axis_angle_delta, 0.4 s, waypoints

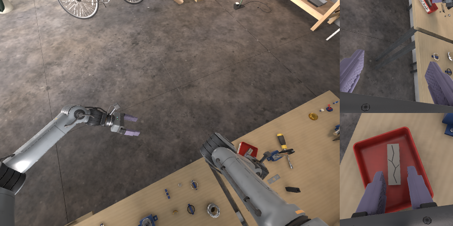R 294 -508 69, 40 -38 -84, -61 -79 7, 34. L 463 171 261, -4 -80 -59, -89 -24 38, 94. Base. Camera 219 -2 972, 40 -2 -92, -4 -100 0

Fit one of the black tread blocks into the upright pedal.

right position: -5.2 -5.8 4.0; rotation: -0.18 0.49 0.86 42.9; gripper: 4.5
left position: -0.1 0.0 -0.1
base: 0.0 0.0 0.0
